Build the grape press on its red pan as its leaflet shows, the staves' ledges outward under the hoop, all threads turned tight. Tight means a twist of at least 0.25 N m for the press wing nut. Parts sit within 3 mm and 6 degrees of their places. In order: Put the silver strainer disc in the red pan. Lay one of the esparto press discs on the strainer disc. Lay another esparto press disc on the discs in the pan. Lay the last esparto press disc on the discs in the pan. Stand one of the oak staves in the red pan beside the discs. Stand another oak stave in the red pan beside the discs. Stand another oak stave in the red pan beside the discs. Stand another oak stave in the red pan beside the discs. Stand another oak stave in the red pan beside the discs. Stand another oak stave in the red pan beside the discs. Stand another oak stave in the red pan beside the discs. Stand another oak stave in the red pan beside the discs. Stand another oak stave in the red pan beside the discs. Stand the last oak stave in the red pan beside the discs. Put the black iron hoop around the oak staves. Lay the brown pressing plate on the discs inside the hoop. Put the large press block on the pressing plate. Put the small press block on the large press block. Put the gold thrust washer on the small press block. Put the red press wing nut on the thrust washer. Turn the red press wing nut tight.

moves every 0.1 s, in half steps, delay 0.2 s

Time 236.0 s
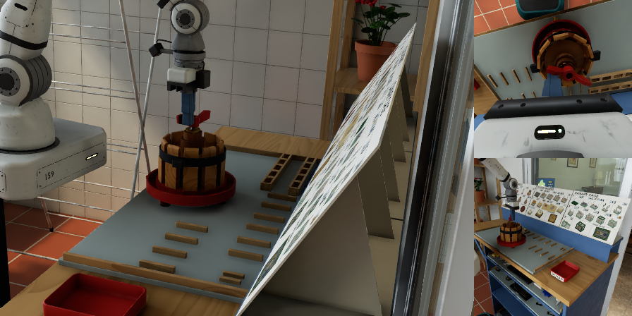C520 R475609589501600500541499591000e402494604

R549502566
R573500527
R580500490
R561500451
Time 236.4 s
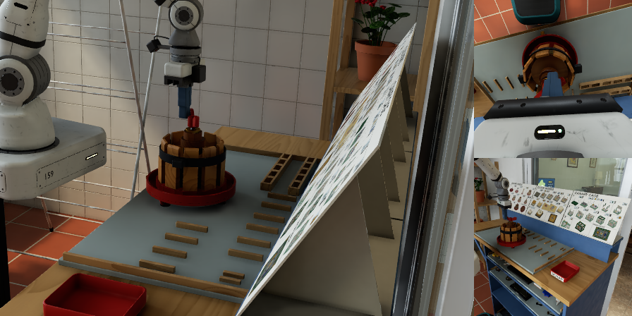C520 R478609604500600500541500591000e406495607

R533502428
R489500423
R455500434
R428500467
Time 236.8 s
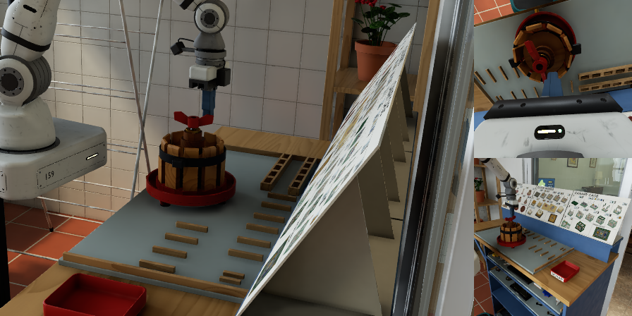C520 R488610594500600501541500591000e412497603

R420500503
R435500547
R461500572
R505502579
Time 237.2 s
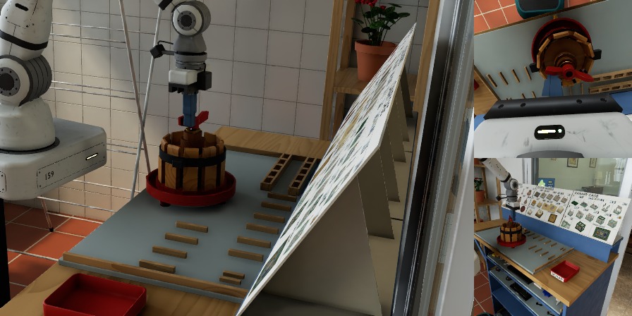C520 R474610589501600500541499591000e401493605

R542502569
R570502537
R580500500
R566500458
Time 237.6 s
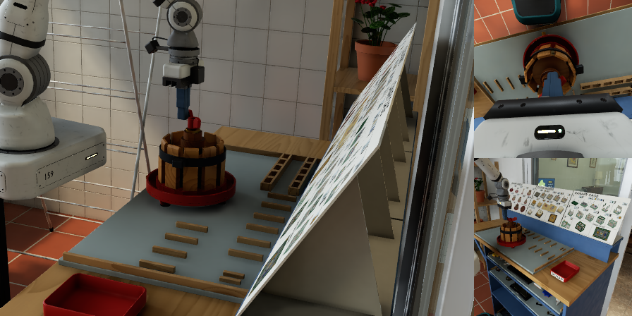C520 R477610604500600500541500591000e405494607

R543500430
R501500422
R463500430
R432500459
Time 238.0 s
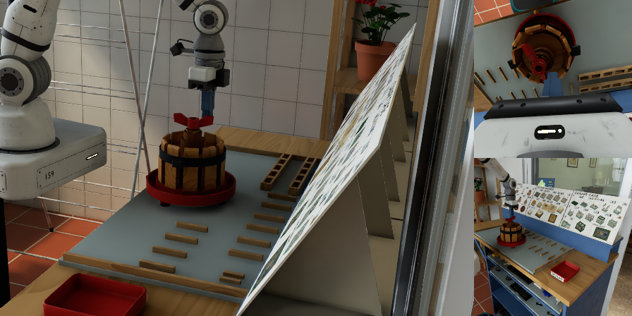C520 R488610595500600500541500591000e413497604

R418500494
R430500530
R451500552
R478500554
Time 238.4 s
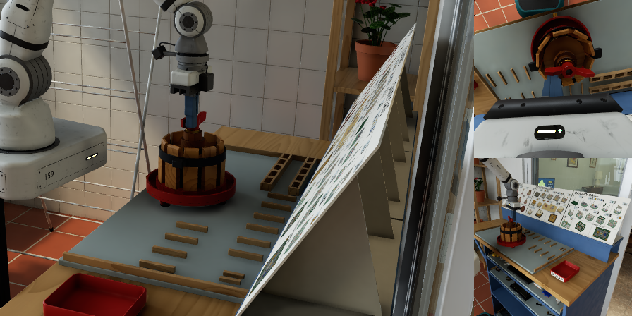C520 R475610589501600501541499591000e401494604

R495500546
R502500526
hold
R501500502
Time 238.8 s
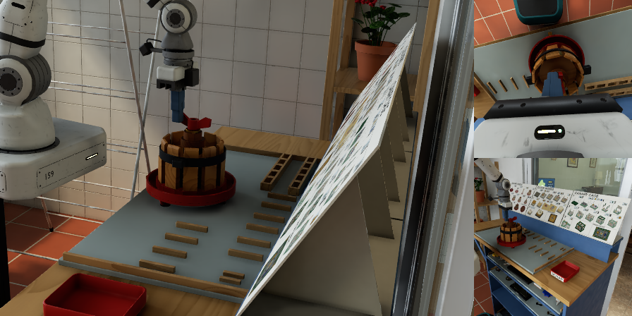C520 R471610599500600500541500591000e399493606

hold
hold
hold
R502500506
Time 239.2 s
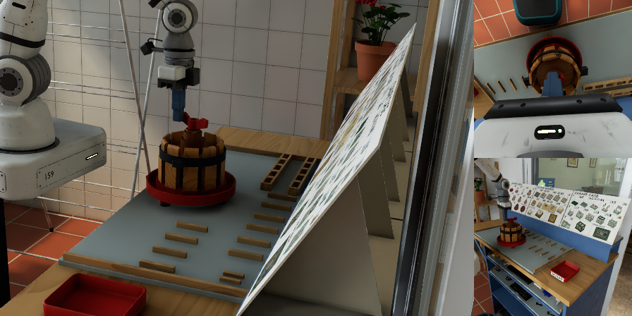C520 R471610599500600500541500591000e399493606

R504500512
R506500518
R507500520
R512500519
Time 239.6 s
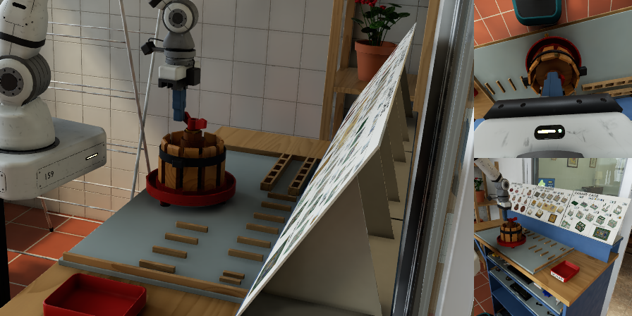C520 R471610600500600500541500591000e399493607

R516500518
R518500517
R518500514
R520500513
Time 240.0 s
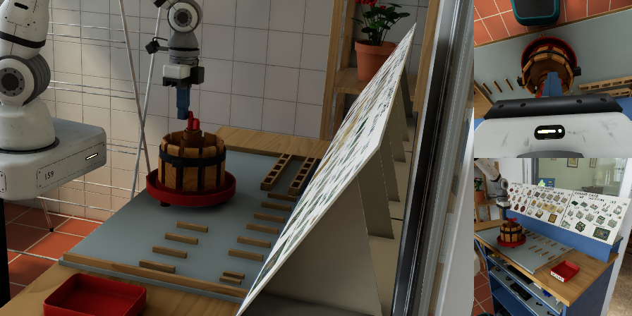C520 R473610604500600500541500591000e401493607

R523500510
R523500508
R518500504
R514500502
